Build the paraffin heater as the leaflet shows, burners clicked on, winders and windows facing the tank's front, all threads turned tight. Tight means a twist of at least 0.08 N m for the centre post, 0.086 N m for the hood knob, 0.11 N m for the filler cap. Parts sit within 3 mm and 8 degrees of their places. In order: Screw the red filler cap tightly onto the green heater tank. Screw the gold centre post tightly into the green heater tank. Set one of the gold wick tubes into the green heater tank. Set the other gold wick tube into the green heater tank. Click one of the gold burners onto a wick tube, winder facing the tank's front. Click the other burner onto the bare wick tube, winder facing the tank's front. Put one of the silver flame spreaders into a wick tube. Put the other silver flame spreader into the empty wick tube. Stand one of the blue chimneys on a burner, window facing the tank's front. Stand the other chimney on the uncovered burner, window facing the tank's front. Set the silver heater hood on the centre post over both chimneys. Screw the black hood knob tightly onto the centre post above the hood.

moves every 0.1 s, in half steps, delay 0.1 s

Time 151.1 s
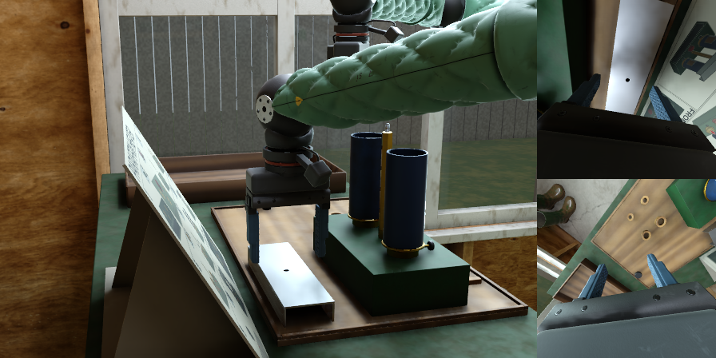C514 R541543554500600500468500405070e615492657 L509584464500600500403500476086e598497378

L502500500
L502506500
L502518500
L500528502500498500500
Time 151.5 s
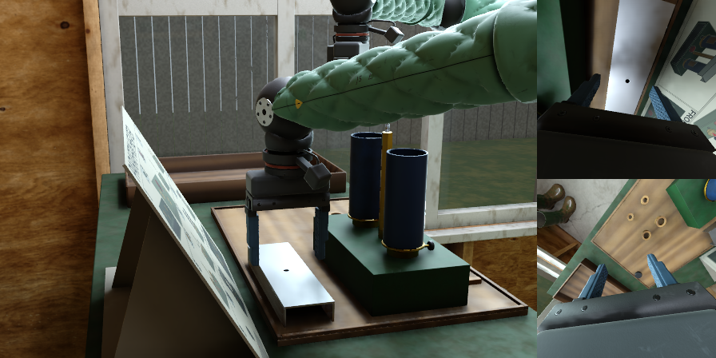C514 R541543554500600500468500405070e615492657 L509585464500600500403500477086e598497378

L502534502
L502530500
L502518500
L502508502
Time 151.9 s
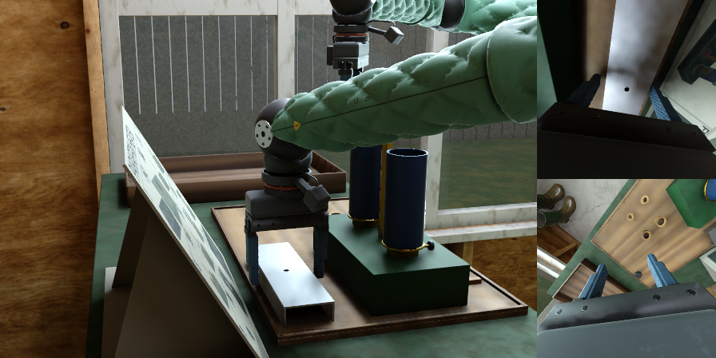C514 R541543554500600500468500405070e615492657 L509593464500600500403500476086e597501379

hold
hold
L504496500500500500475
hold
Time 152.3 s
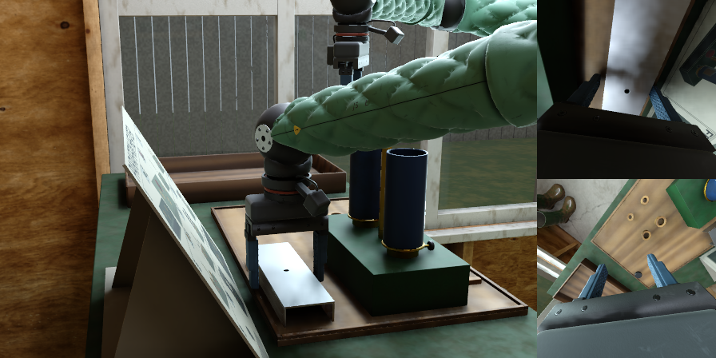C514 R541543554500600500468500405070e615492657 L509593464500600500403500476086e597501379

hold
hold
hold
L502496502500500500493
L502496502500500500504
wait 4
L502492500
L502484500e491496512
